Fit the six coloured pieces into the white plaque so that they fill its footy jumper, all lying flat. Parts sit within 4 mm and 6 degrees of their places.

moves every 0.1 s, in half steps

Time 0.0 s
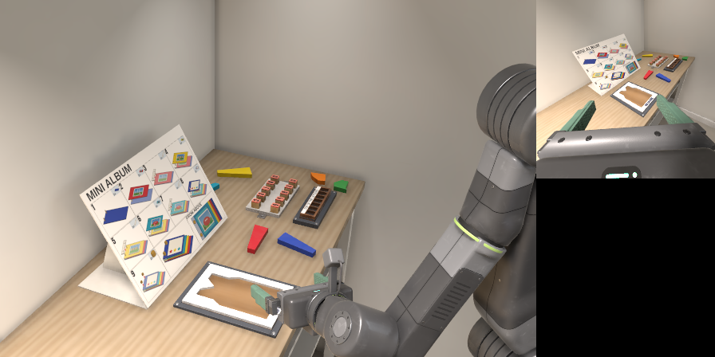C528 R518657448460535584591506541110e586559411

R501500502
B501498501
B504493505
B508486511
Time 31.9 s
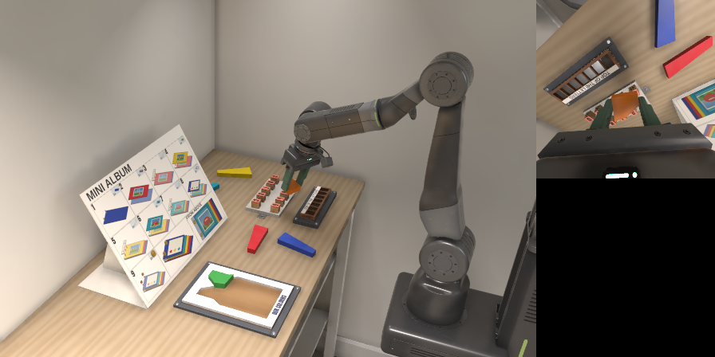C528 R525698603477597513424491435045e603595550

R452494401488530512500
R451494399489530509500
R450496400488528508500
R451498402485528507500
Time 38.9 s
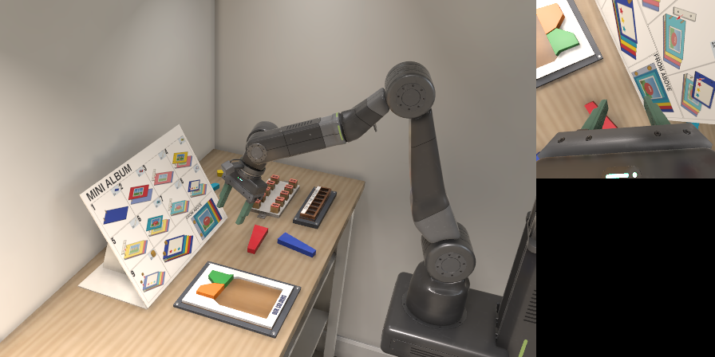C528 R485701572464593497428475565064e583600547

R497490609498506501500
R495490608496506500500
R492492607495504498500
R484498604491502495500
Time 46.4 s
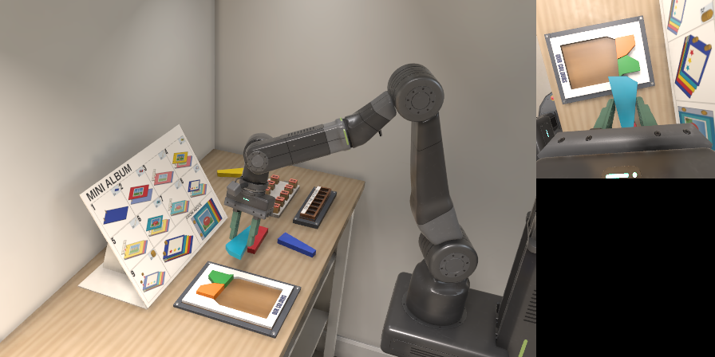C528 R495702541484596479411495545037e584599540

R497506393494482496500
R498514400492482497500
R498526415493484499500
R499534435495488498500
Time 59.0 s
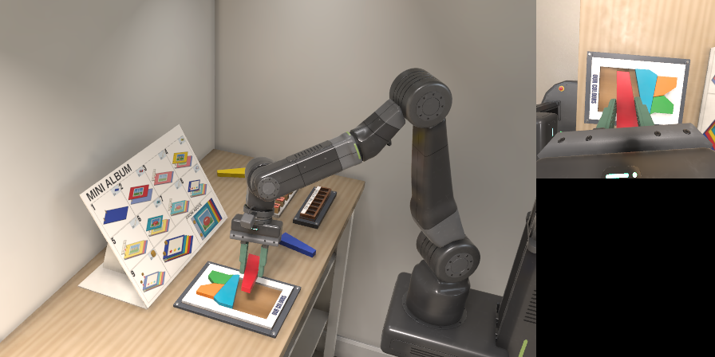C528 R502706513495597475402499518031e584600532

R501540488
R501528497499500498500
R502516499
hold
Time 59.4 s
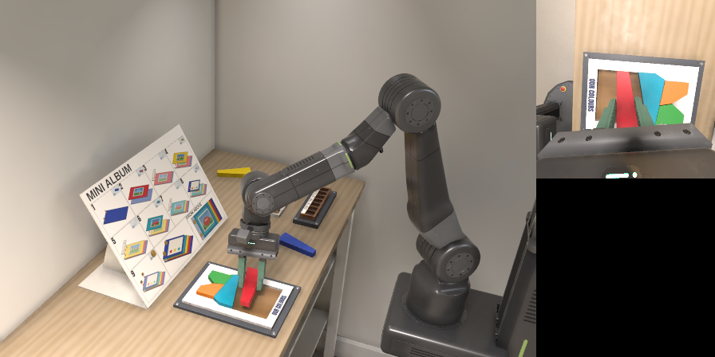C528 R502713512497597475402502518031e580602530

R503500501
hold
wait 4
R502498504
hold
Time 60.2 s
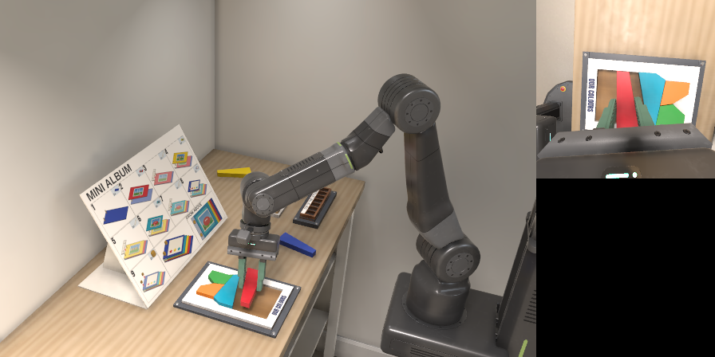C528 R502713512497597475402502518031e580602530

R503498501
hold
hold
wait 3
R501504502495500503500
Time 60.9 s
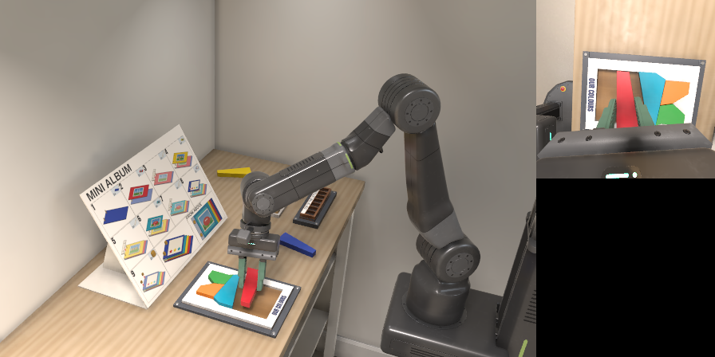C528 R502713512497597475402501518031e580602530

R499510503489500505500
R501514502
R500514500
R500510496500498500500
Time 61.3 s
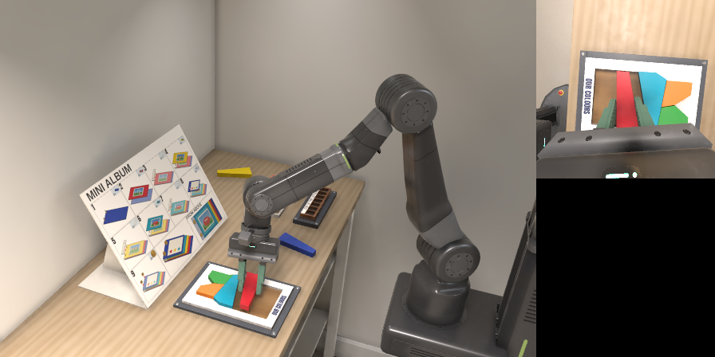C528 R502717512495595470402500518031e578602531

R499504494498498501500
R500504496495500503500
R502506499491500504500
R503506503491500504500
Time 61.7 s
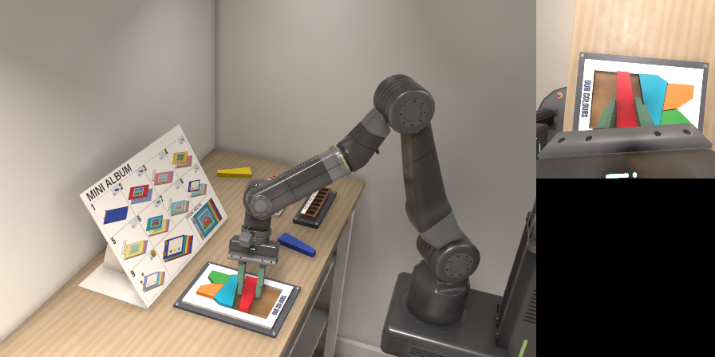C528 R502718511493594466401499517031e577603531

R503504503492500502500
R502500504
hold
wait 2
R503500501500500500510
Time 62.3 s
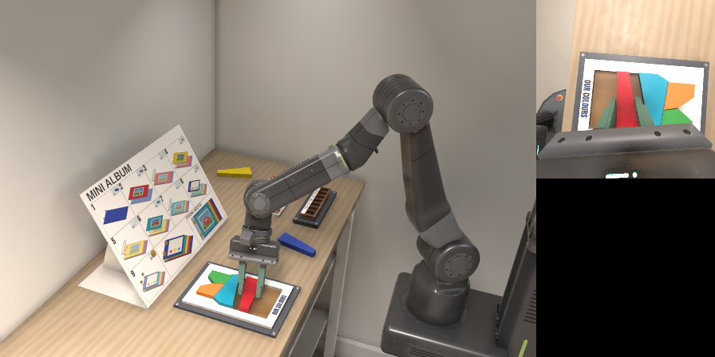C528 R502718511493593464402500517031e577603532

R503500501500500500506
hold
hold
R501496502502506508500
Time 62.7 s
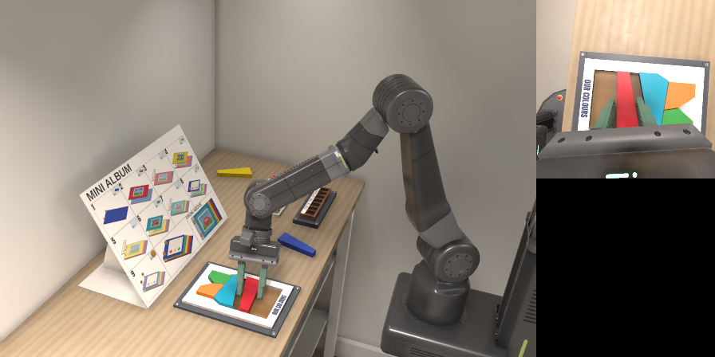C528 R502719511493593464402499518037e577603532

R502492504506516522500
R504488505509524533500
R504488505508526536500
R500490504504520529500
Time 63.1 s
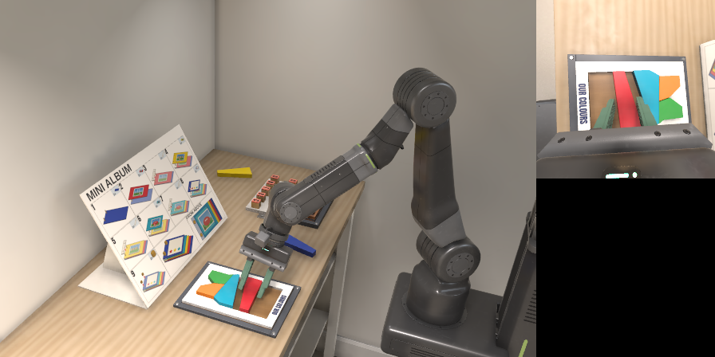C528 R502717512466590472409476533037e587599531

R492494506502510514500
R486498508
R484500508
R485500507
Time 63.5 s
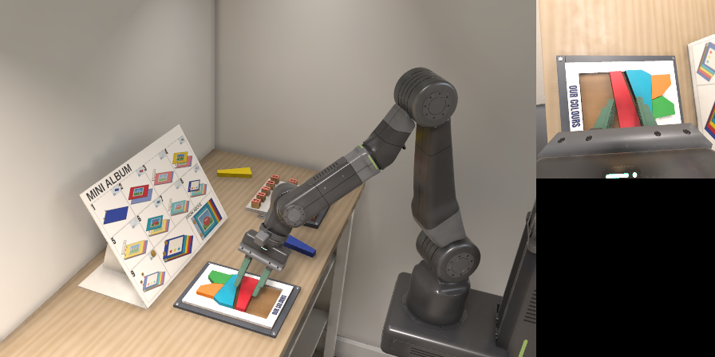C528 R499716514462589474410473535037e588599531

R489498505
R495498503
hold
hold
R503490501500502500500
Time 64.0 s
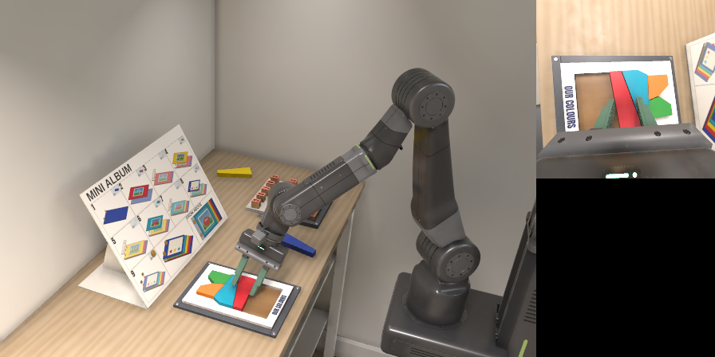C528 R498716514463589474410473535037e587599531

R504476505499504498525
R506458517498508496500
R505446535500514496500
R503446565503520492500
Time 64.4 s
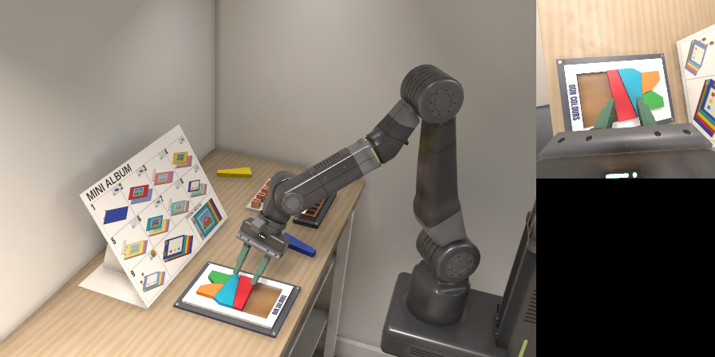C528 R498709518463590476412475541041e592597534

R499456589504522489500
R497470603506522489500
R495480608507520490500
R495486610506520493500
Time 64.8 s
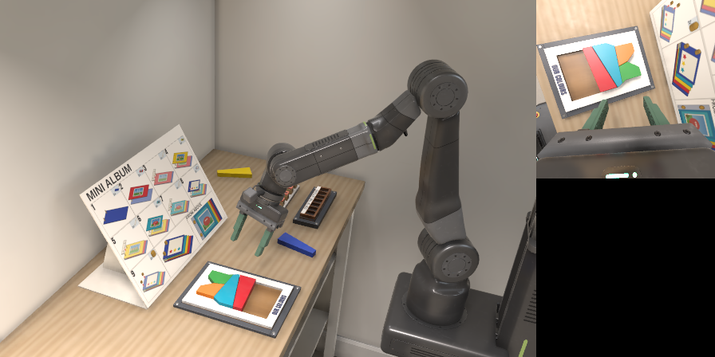C528 R498701538467593484418480554062e595596538

R494488611505522496500
R493488609505522497500
R495490608505520497500
R495492608504520498500
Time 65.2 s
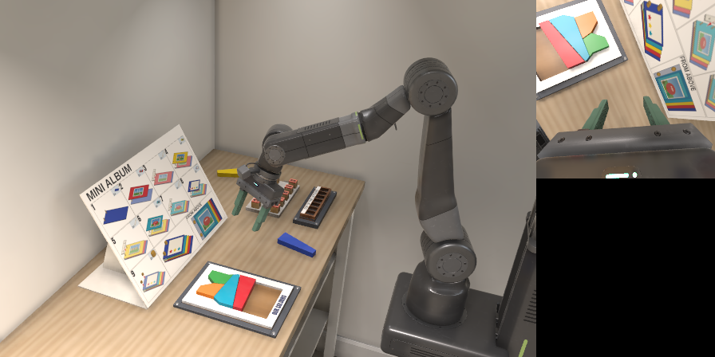C528 R496699562468594492427480565062e592597544

R495494608503520501500
R493494609503520501500
R495494608501520502500
R495498608500520500500
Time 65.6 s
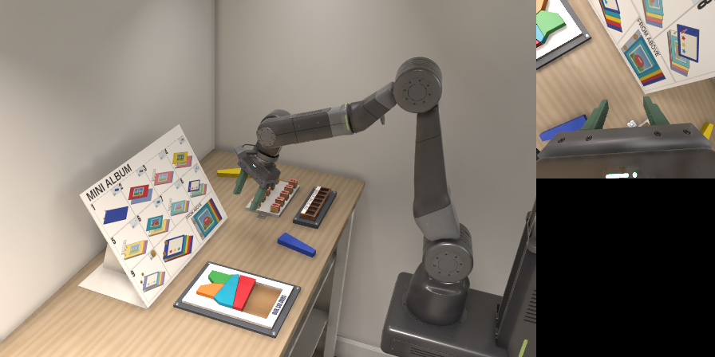C528 R495698583467594497436480574062e587599550

R494500606498520501500
R494502606496518502500
R496502605496518502500
R496504605496520502500
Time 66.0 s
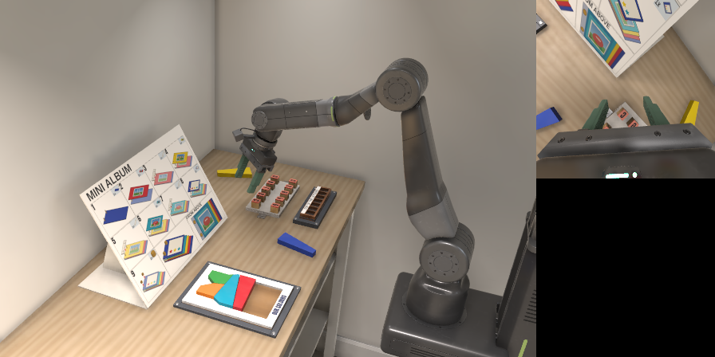C528 R493698609466594500449482584062e581603560

R496506605495518503500
R493506604492518502500
R495506604492518502500
R495508604492518502500
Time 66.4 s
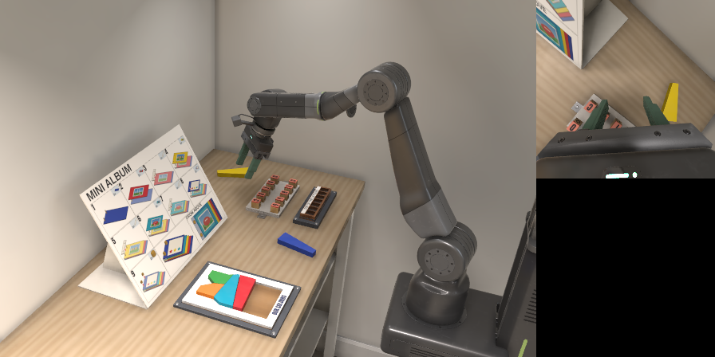C528 R491700632465594499461486591062e574609573

R496510601490518502500
R494512597487516501500
R494514593489516501500
R492520578489516501500
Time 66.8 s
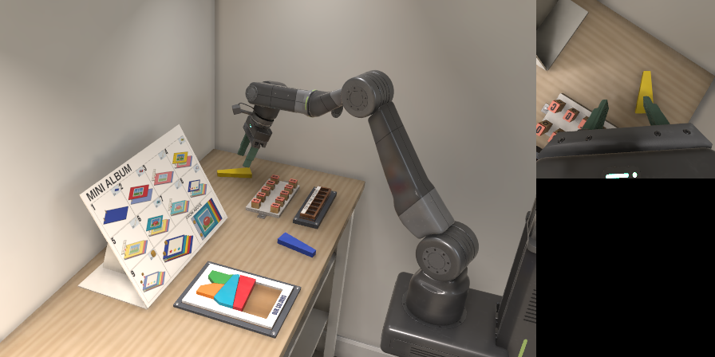C528 R490703654464593495473494596062e567620587

R489524562492514502500
R489528543494514501500
R490528527496512500500
R492522510498508501500
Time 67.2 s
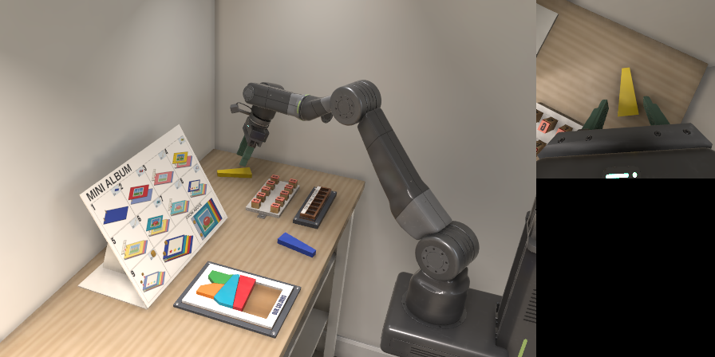C528 R487709664464593493483500598062e563629596

R494512501500504500500
R497504497500502500500
hold
hold
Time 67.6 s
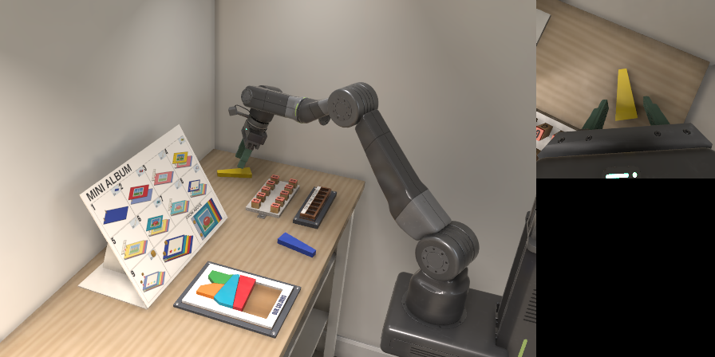C528 R486711665464593494485501599062e562630597

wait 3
R502498495
hold
R500498496
hold
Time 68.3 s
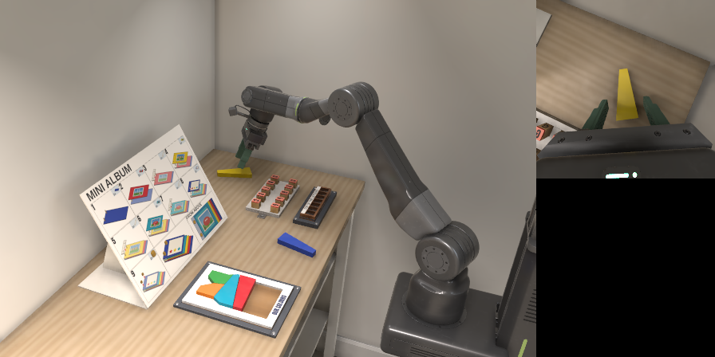C528 R486711664464593494485501599062e562630596

hold
R498506496
R494516496
R489528494
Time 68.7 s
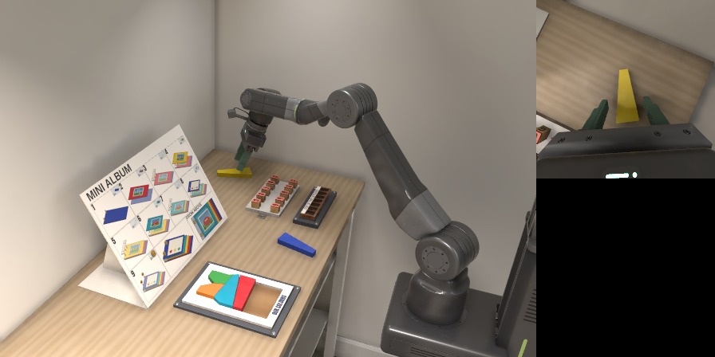C528 R485714664464593494485501599062e561631597

R487534495
R489530496
R494518496
R497506497503500501500
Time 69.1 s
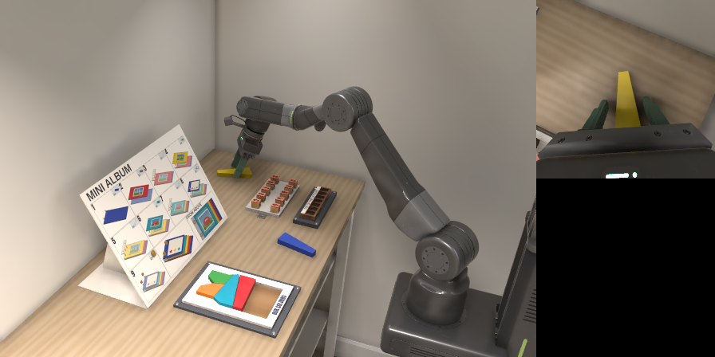C528 R483719663464593494485501599062e559634597

hold
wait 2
R502498499500500500469
hold
hold
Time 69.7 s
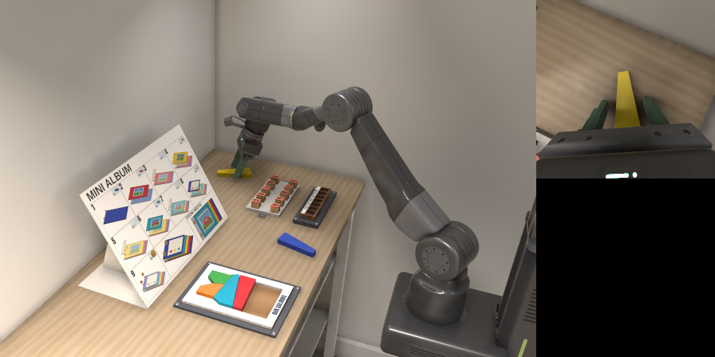C528 R483720664463593495485500599052e559634597

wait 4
R501498497500500500494
hold
hold
R501486497500500500490
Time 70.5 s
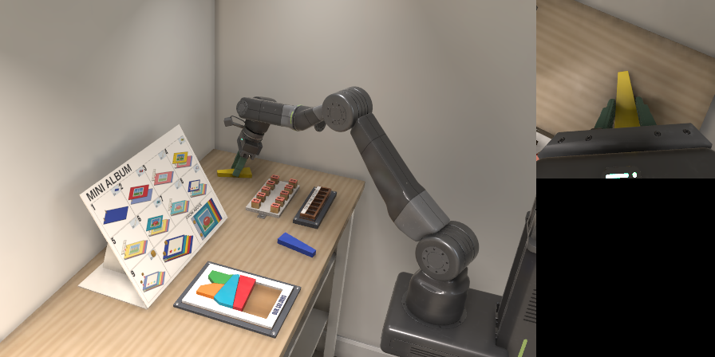C528 R483720663464593494485500599035e559634597

R502472495500498500500
R505450482502494499500
R509438467506490499500
R517440437508486498500
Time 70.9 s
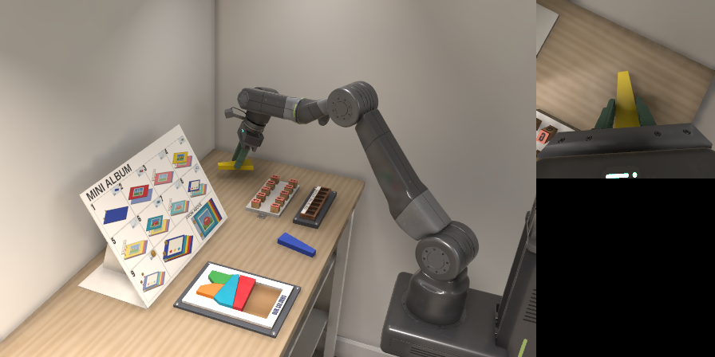C528 R484709659464593495479497598035e561628594

R524452412509484500500
R527470400511486499500
R529486394511488499500
R528496393509486500500
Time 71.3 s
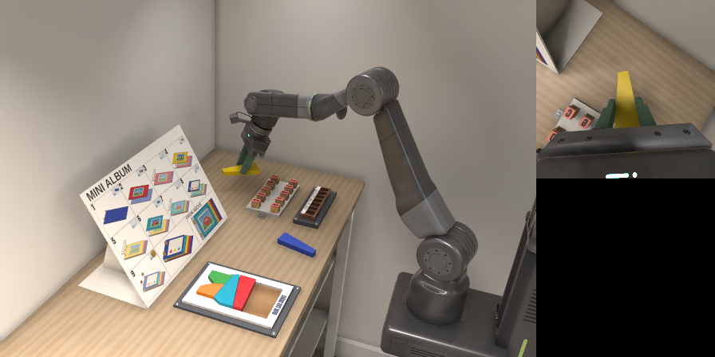C528 R490704637464593499469490595035e570614579

R527496391509484500500
R525496392508484498500
R524494390508484498500
R522494391506482499500
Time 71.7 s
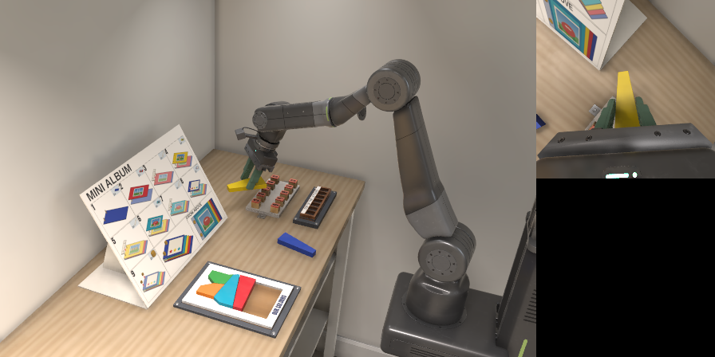C528 R494704617465594500459484590035e579605564

R521492392505482497500
R520494390505480497500
R519496388504478498500
R522496389501478497500
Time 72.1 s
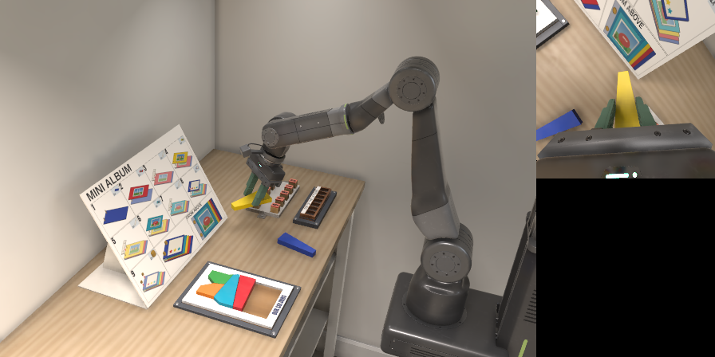C528 R499703593466594499446481582035e587599553

R520496390500478496500
R519498388498478496500
R519500388497478497500
R517500389494476496500
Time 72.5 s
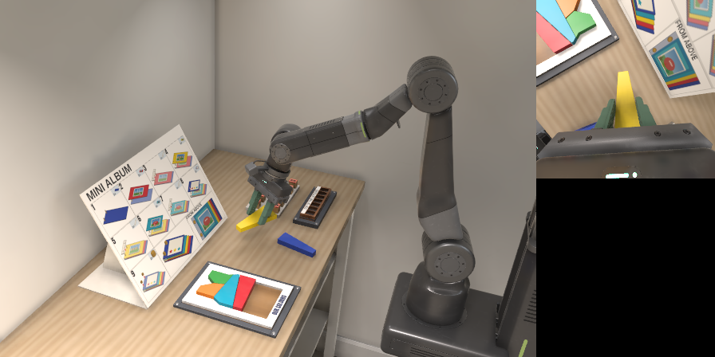C528 R503703566469595493432483571035e594596545

R516502387493476494500
R514500386493478494500
R515498388493480494500
R515498388493480494500
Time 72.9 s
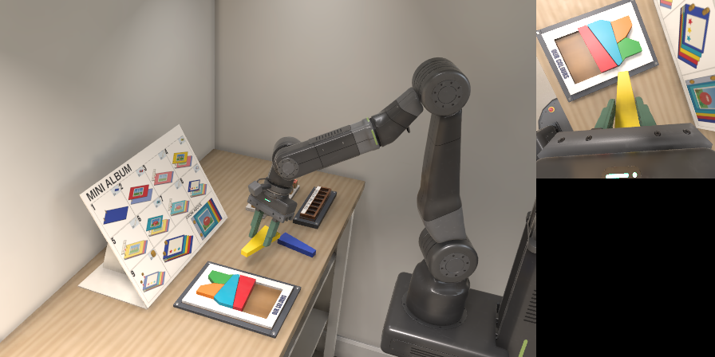C528 R506703542475596484420489559035e597596540

R512498387493482494500
R511500389492482493500
R510504397492482493500
R507514411492484493500
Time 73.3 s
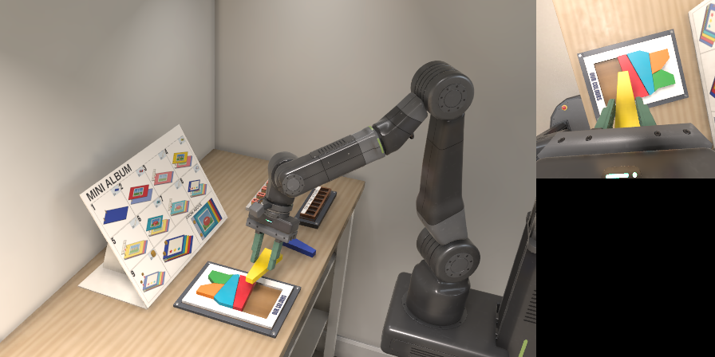C528 R508703521482596478413495550035e597596535

R508524426493486494500
R503532450496486495500
R502532471497490497500
R500526487497494499500
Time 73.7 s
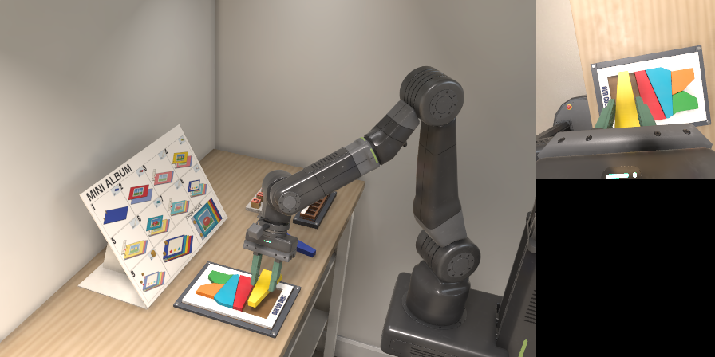C528 R509711509488596473409500541035e591598531

R503518497498496501500
hold
hold
R501498502
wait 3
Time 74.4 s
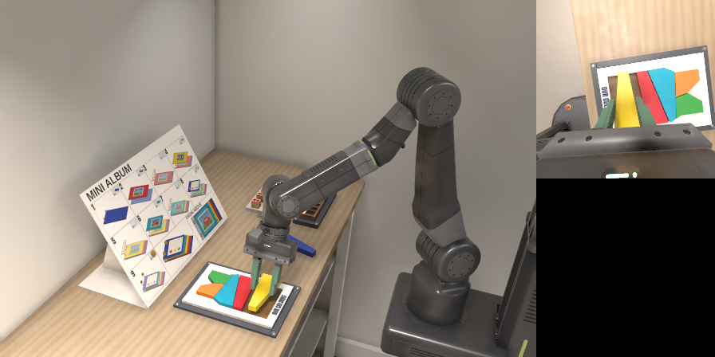C528 R509712508488595473408500540035e589598531

R502498504
R500500504
R502500504
hold
hold
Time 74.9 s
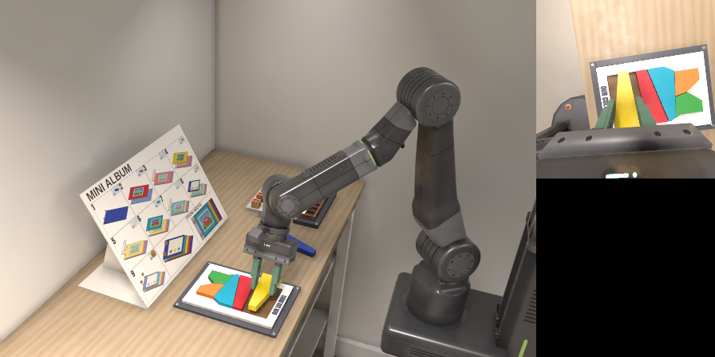C528 R509713509488595473408500540035e589598531

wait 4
R503506503
R506514504501498502500
R505518502
R502514499
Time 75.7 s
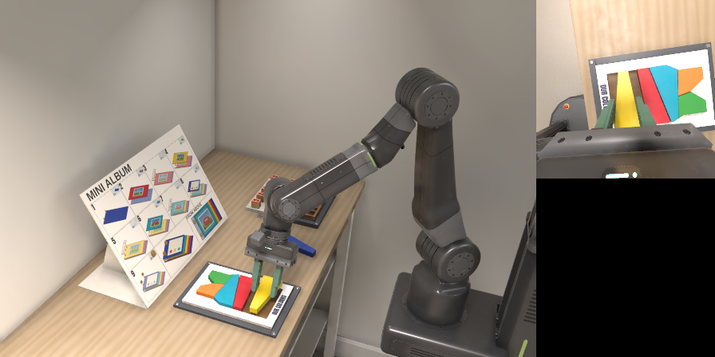C528 R510715509488595473408499539035e588599531

R498508496
R499504494
R500504496494500501500
R500506500490500502500
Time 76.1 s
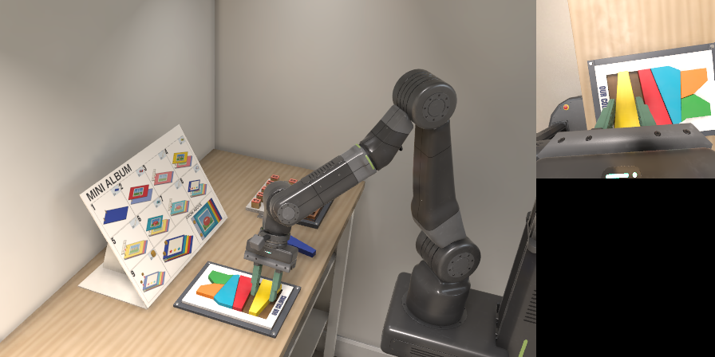C528 R510717508487595471408499539035e587599530

R502506504491500504500
R503504503493500503500
R503502503
hold
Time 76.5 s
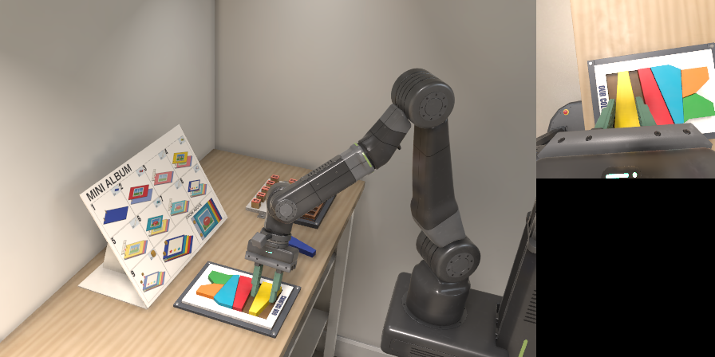C528 R510718509485593466408500539035e586599531

hold
R501500502500500500510
R501500502500500500507
hold
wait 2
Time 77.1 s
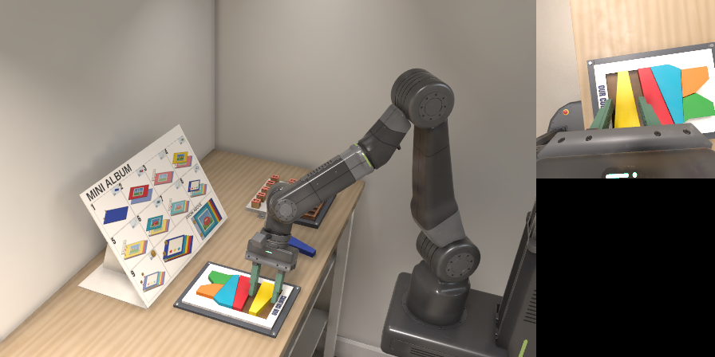C528 R510718509485593466408500539045e586599531

hold
R503496503503506505500
R505494506508518514500
R507490510512528521500
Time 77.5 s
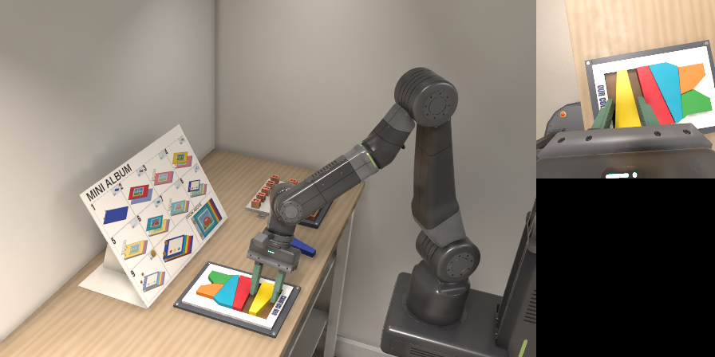C528 R510718509482593468409497542042e589598531

R506488513513530525500
R501490511509522520500
R494496505503510512500
R485498507
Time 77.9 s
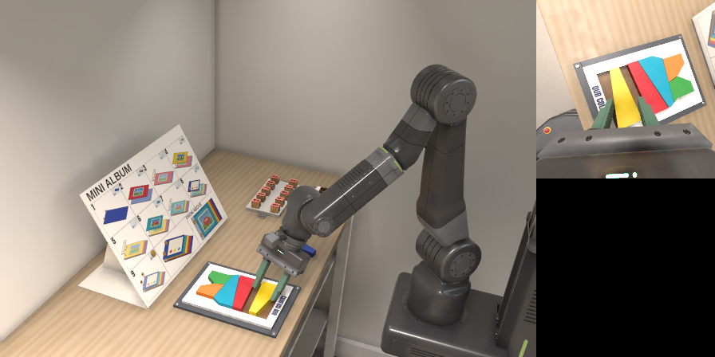C528 R510716511463591480420480557042e596596531

R482500508
R484500508
R489500505
R495500503
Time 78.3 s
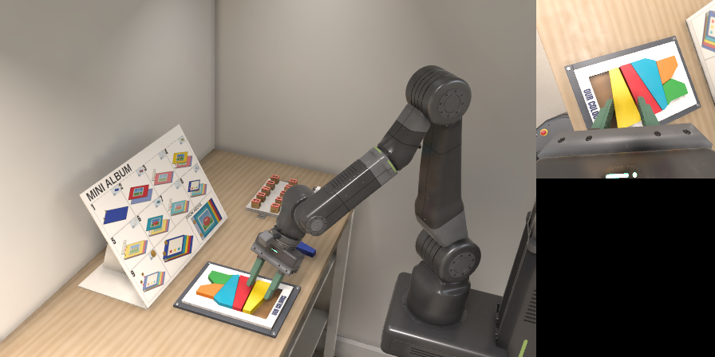C528 R506716512463591480420480557042e594597531

hold
R501498502
hold
hold
R503488501502498499500
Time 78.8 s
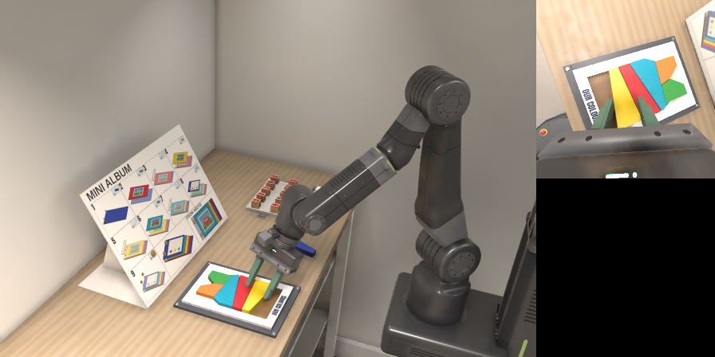C528 R506716513463591481420480557042e593597531

R505474502504494500515
R512452508512484501500
R520440519518474501500
R529448539526464499500
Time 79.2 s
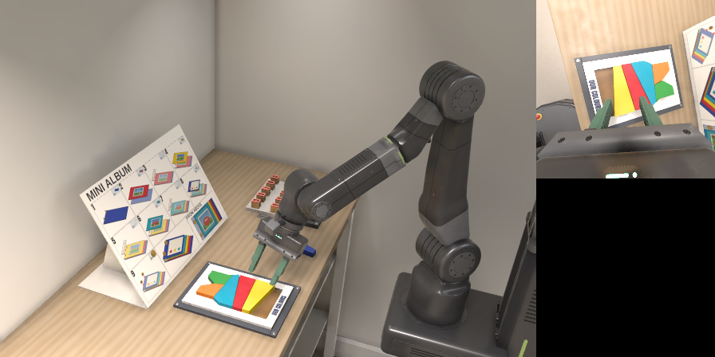C528 R509706516465592485413474542057e601595533

R534468559531458497500
R536482569531454497500
R539488575530452499500
R541492576529450500500
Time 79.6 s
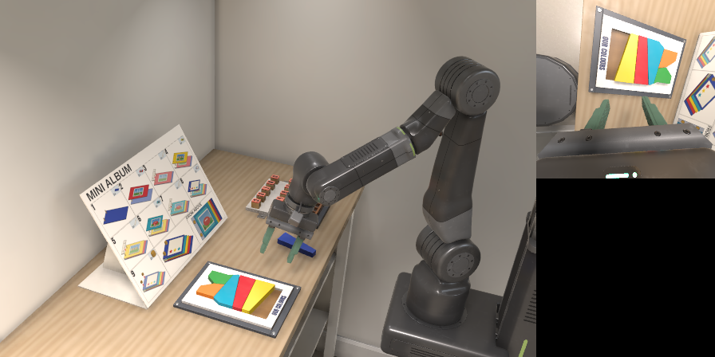C528 R517702530469595495405469503057e610593537

R539496577529448500500
R539502577529448500500
R539506577530450497500
R539508575531450495500
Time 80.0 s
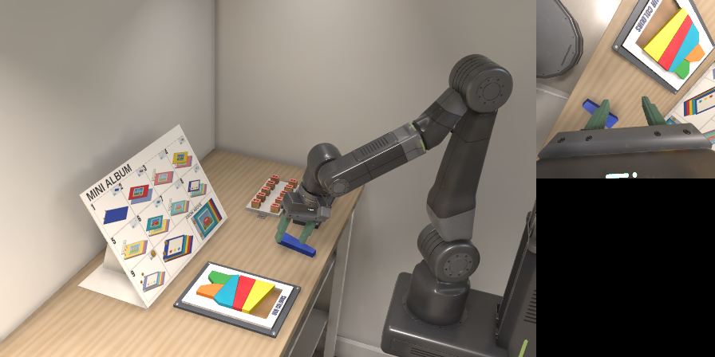C528 R526702547471595504412474461057e617593540

R538510573530452493500
R535514572529452491500
R533520566528454489500
R522528552524462489500
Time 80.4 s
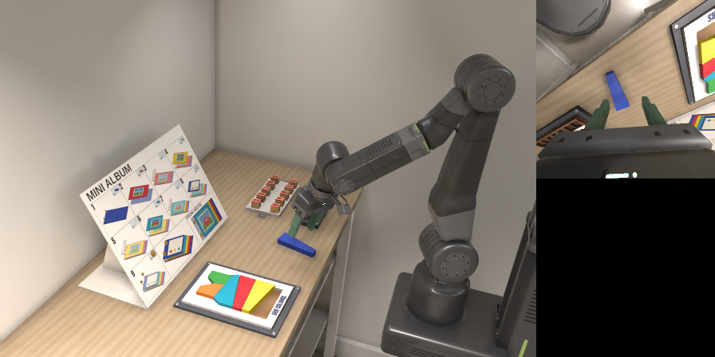C528 R533706562474596514430491429057e619593541

R510532535519470489500
R500526520512480492500
R497518508507490497500
R499508503
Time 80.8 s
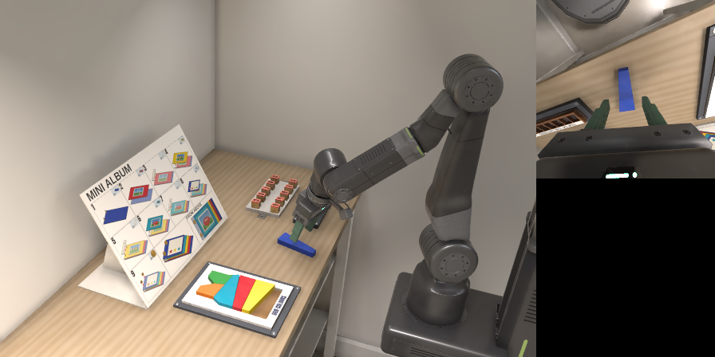C528 R533711565476595518439500420057e613593541

hold
R502500499500500500500
R500500500
hold
R498510501
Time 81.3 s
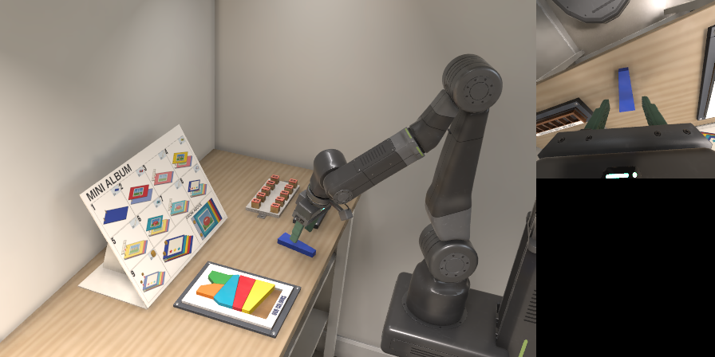C528 R533711565476595518439500420057e613593541

R497522503
R494534505500502500500
R492538506
R492534506
